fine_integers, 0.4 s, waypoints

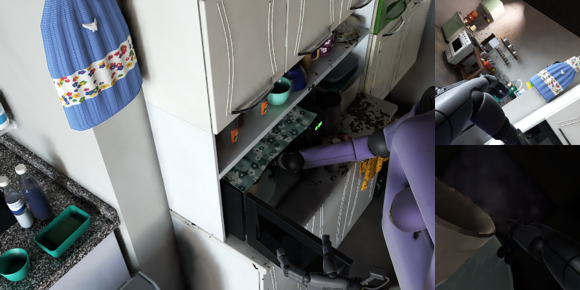R 532 -543 57, 35 -33 -88, 64 -60 48, 0, tips 44 84 67, 26 40 107, 7 40 107. L 454 93 453, 29 -95 9, -95 -29 8, 83, tips 17 11 104, 26 -92 107, 7 -92 107. Camera 583 669 1323, 4 -72 -69, -100 1 -7
53158,-54334,5729,24530,10565,2661,0,4439,8440,6692,2632,4000,10657,718,4000,10657,45401,9297,45268,13706,-9308,14196,8260,1674,1078,10424,2632,-9175,10657,718,-9175,10657

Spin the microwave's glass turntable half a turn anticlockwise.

52650,-53822,6941,24490,10585,2737,0,4486,8443,6675,2632,4059,10710,718,4059,10710,45401,9311,45283,13699,-9315,14204,8260,1674,1078,10424,2632,-9175,10657,718,-9175,10657
